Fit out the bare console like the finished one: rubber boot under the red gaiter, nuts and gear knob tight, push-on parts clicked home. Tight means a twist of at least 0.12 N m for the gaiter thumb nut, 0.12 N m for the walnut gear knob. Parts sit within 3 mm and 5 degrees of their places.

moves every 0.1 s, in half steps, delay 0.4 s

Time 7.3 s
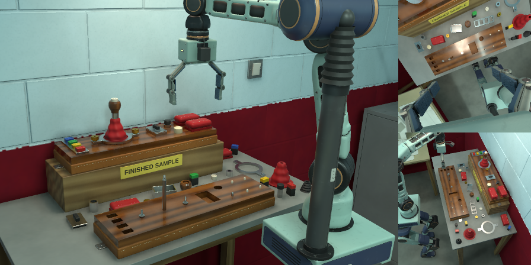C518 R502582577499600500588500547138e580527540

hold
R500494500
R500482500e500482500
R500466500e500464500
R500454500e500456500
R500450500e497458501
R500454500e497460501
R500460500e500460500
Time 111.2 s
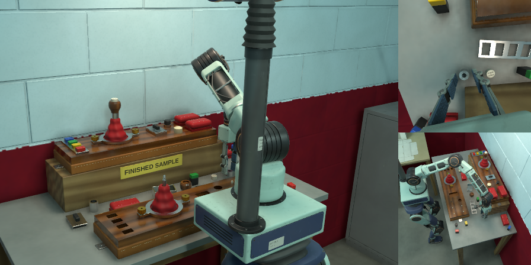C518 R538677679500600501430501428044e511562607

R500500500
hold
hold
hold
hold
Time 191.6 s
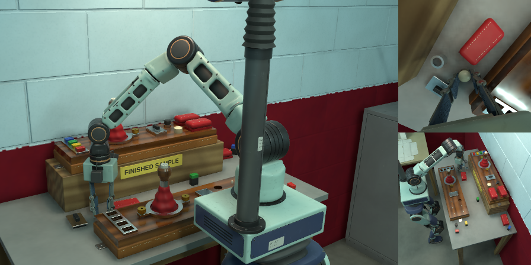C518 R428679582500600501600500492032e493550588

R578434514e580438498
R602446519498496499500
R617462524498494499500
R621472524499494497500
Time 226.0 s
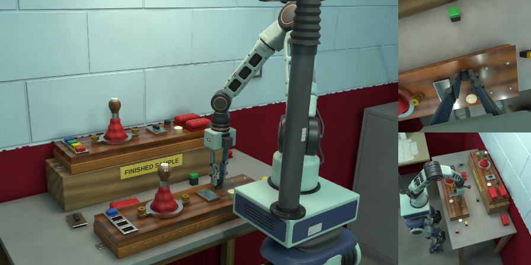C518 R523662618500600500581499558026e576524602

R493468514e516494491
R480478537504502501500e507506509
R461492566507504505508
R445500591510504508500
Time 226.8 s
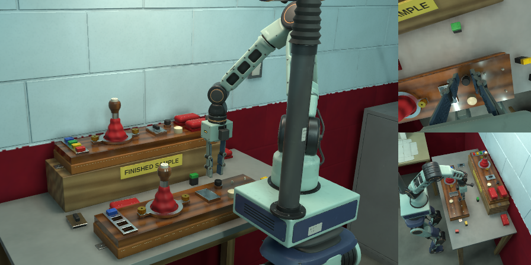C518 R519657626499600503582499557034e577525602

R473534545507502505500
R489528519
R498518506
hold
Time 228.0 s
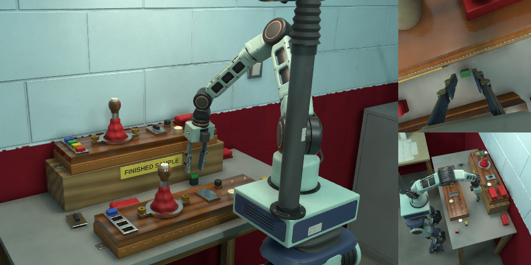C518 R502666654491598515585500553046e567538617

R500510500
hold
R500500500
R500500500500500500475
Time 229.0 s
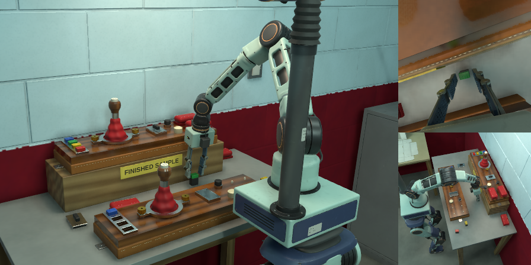C518 R502671654491598515585500552046e565540618

hold
hold
R500500500500500500490
hold
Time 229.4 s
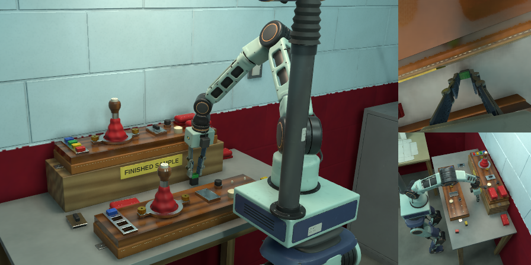C518 R502671654491598515585500552029e565540618

hold
hold
hold
R498482495e508494496
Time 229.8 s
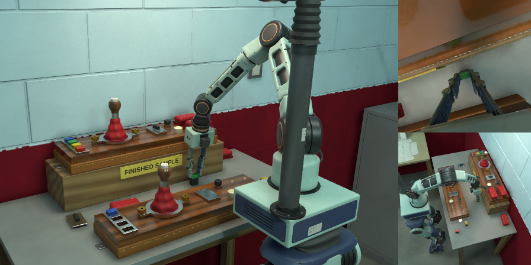C518 R502671654491598515585500552029e565540618

R491464484e509482486
R475458457e493472474
R458460429
R447464408499498497500
R443470396
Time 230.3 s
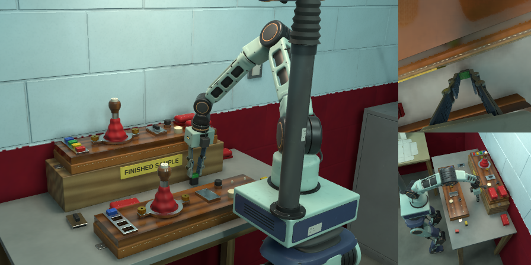C518 R502670653491598515585500552028e566539618

R440476392500498500500e454476462
R438476392500496500500
R438478392
R438480390497498501500
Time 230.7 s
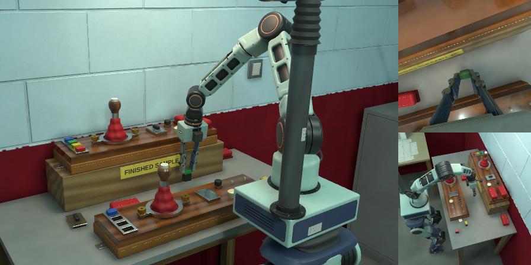C518 R494661640491598516585499553028e561532610

R438480392497496501500e452496467
R438480392e451502471
R438482392500498500500e448504472
R438482392500498500500
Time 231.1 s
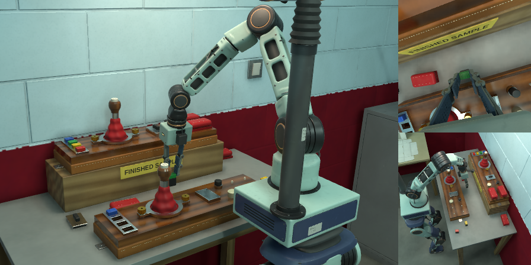C518 R480656616491598516584499554028e550527601

R438482392500496500500
R440484392
R441490395497498501500e442520468
R444496403497498501500e442526472
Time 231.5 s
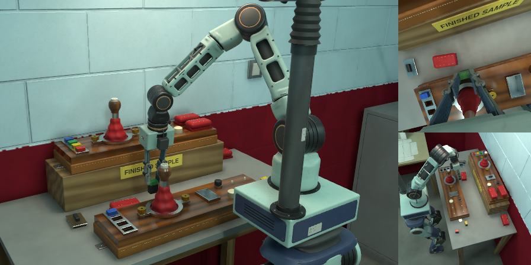C518 R467651592491598515583499556028e539527594

R454506421e448526474
R465514438e455524477
R480520467
R493518489
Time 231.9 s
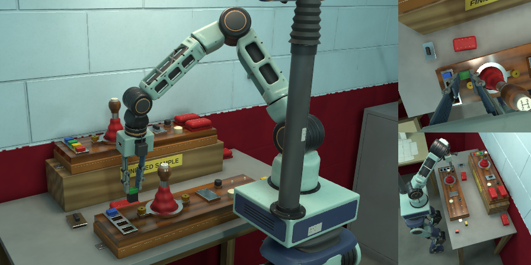C518 R453648568491598515582499557028e526530586

R501510498
hold
R499500502
hold
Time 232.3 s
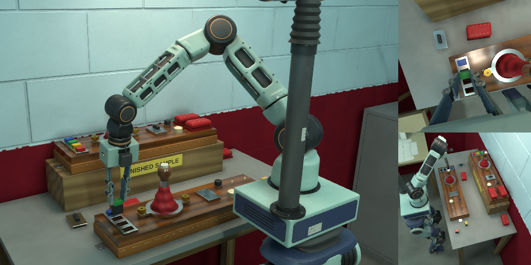C518 R445651555491598515582499558028e516535581

hold
hold
R500504500
R500508500502500501500
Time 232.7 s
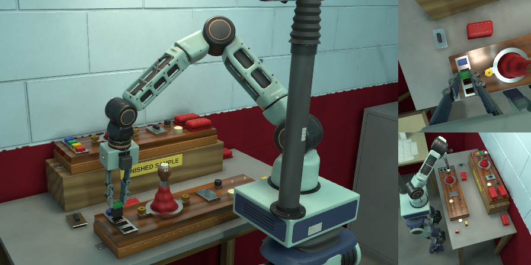C518 R445652555490598514581500558028e516535581

R500510500
R500512500
R500512500
R500512500
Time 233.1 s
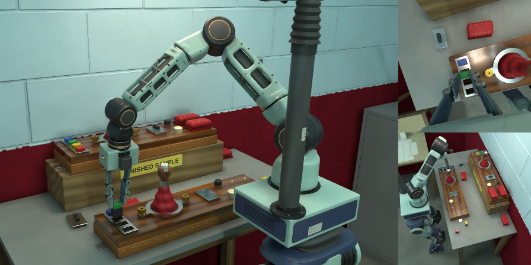C518 R445653555490598515581499558028e515536581

R501512498
R500512500
hold
R500502500
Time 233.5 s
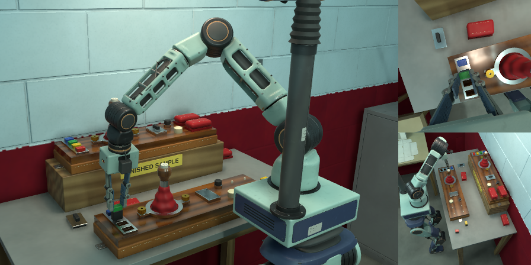C518 R445655555490598515581499558028e514536581

hold
hold
R500514500
R500526500
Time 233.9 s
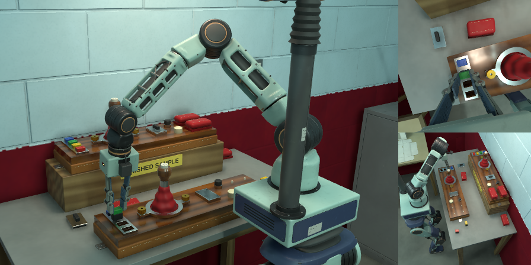C518 R445657555490598515581499558028e513537580

R500530500
R502528501
R502524501
R502522501
hold
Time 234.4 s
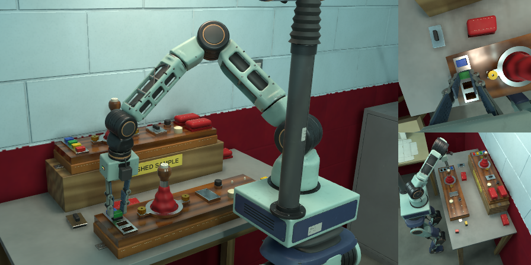C518 R445661555490598515581499558028e512539580

R501524503
hold
hold
R501510503e501506509
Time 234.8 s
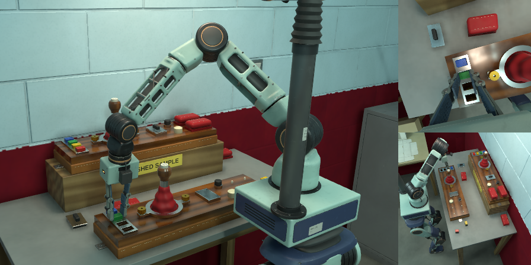C518 R445662555490598516581499558028e510540580

R501500503498500499510
R502498501498500499509
R500496500
hold
R499496502
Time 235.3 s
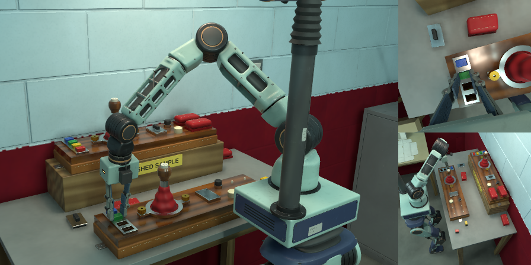C518 R445662555490598515581499558029e511540580

R497482503
R489468507
R468472518498502499500
R443488532495502496495
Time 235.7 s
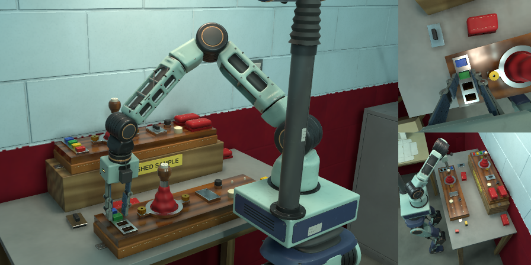C518 R445662555490598515581499558038e511540581

R417510550490504492500e460568534
R401524559486506491492e447594534
R396534562486508493500e442606519
R400536557488506493500e442612502
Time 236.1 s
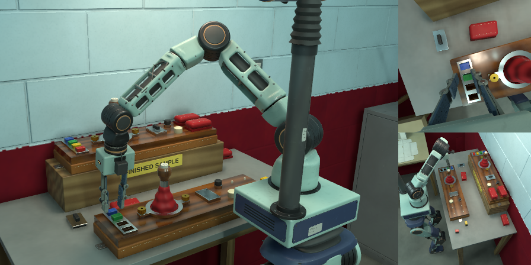C518 R440656558491599514582500557038e512539582

R418536549491504497500
R437536537496504499500
R465528521
R484522509501500503500
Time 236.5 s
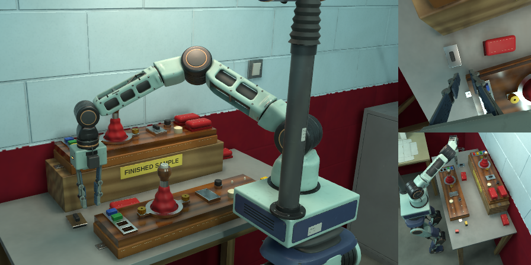C518 R419662570498600504584499554030e501558588

R495510502
hold
hold
hold
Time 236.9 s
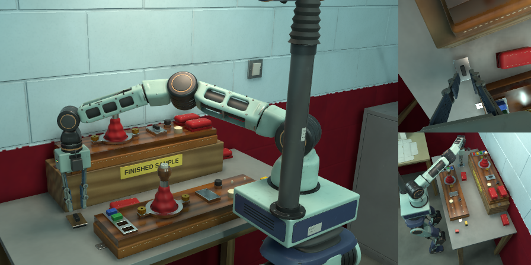C518 R408668577501600500585499552030e492577584

hold
R498520499
R498538499
R499540497
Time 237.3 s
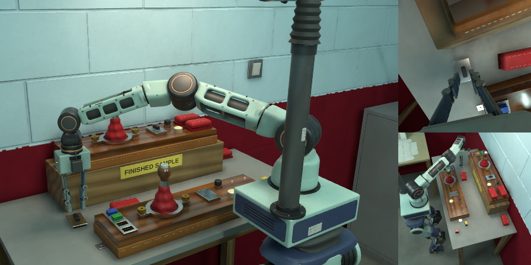C518 R408669577500600501585500552030e492577584

R500528500
R500514500
hold
hold
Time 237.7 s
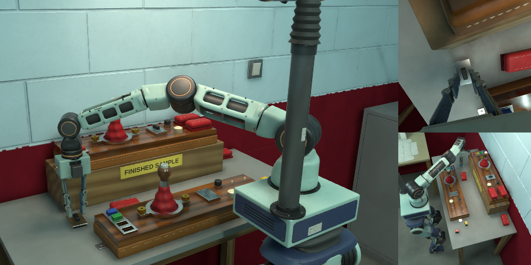C518 R407674577500600501585500552030e491579584

R500500500500500500478
hold
hold
hold
hold
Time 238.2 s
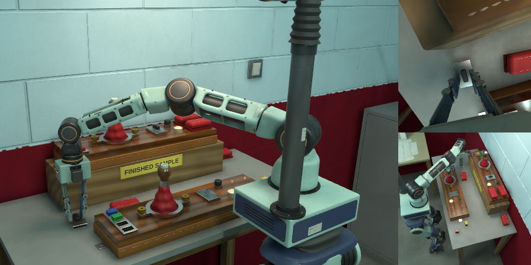C518 R407677577500600501585500552030e491581583

hold
hold
hold
hold
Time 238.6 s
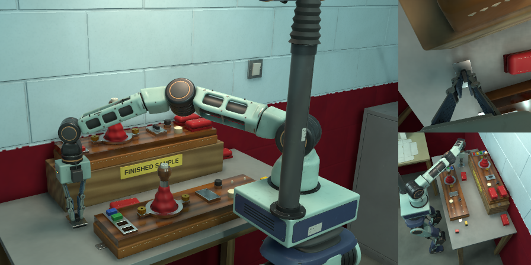C518 R407677577500600501585500552013e491582583

hold
R506482500
R518464504
R546454515500498500500e537440544
R575456523e559422560
R596456535500498500500e572414565
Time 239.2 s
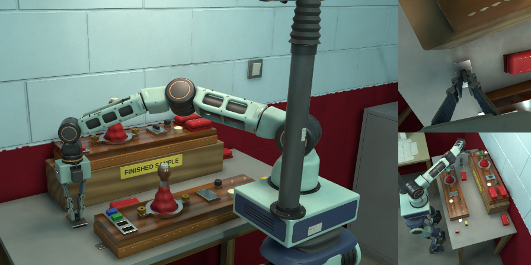C518 R407677577500600501585500552013e491581583

R607460544
R612466550499498497500
R609470551
R612472548499496497500e591438538
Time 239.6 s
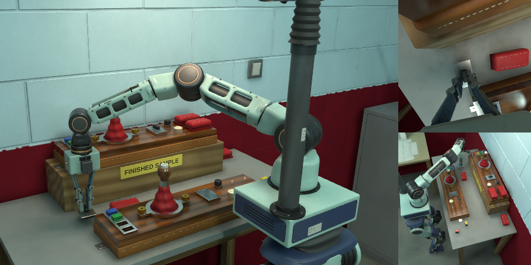C518 R417669580499600501585500553013e499569592

R614472542e595440531
R618472533499496497500e596438516
R622472522e597438502
R622474511499498497500e595438490
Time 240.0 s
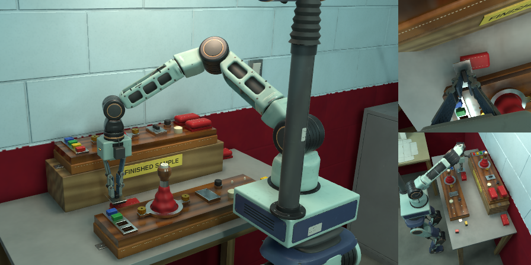C518 R441661590499600501584500554013e518550603

R622474505499496497500e596440478
R623478501e595444469
R625484497501498498500e594448460
R620492499501498498500
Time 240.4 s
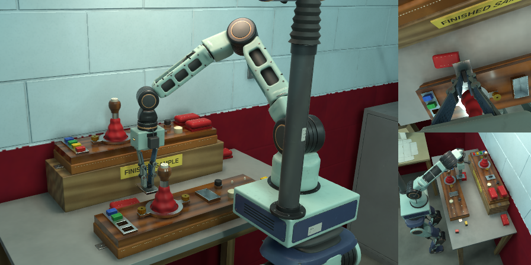C518 R466655597499600501583500556013e539536606

R609504504499498497500
R585520508
R557534508
R528532506
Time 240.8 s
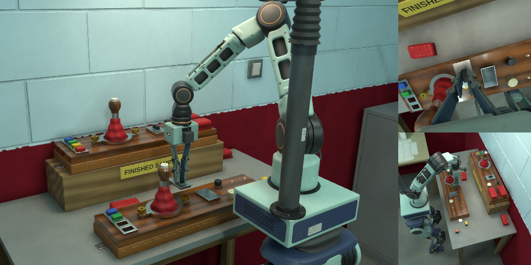C518 R494651597499600501582500558013e560523599

R510522502
R501510498
R500504500
hold
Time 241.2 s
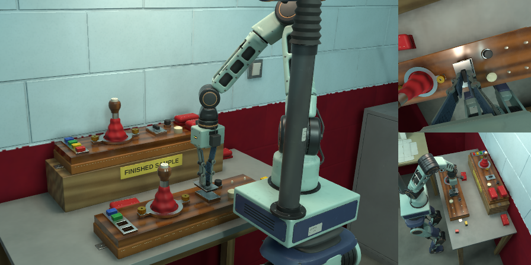C518 R513655598500600501581500558013e571519594

hold
hold
R498502499
R498506499498500499500
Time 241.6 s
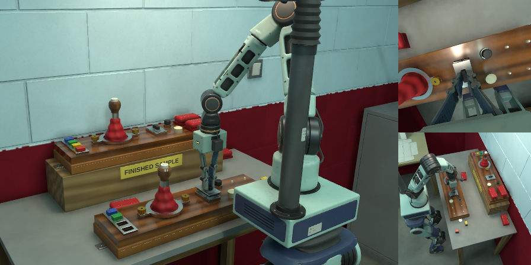C518 R514658598500600501581499558013e569520595

R500510500
R502512501
R500514500
R498512499
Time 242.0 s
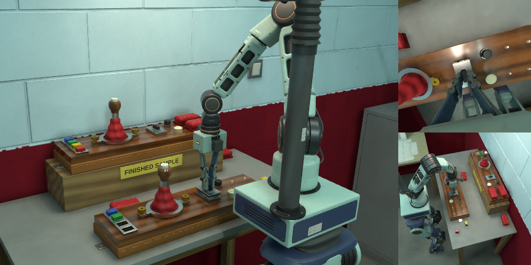C518 R514658598500600501581499558013e569520596

R500508500
hold
hold
R500500500500500500510
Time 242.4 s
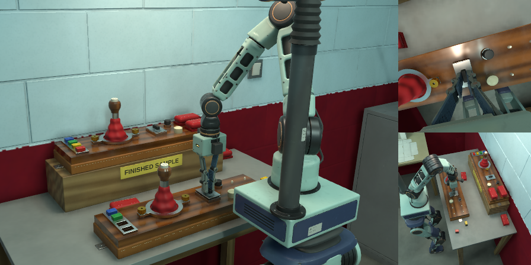C518 R514661599500600500581500558013e567522598

R500500500500500500509
hold
hold
R500492500e511500500
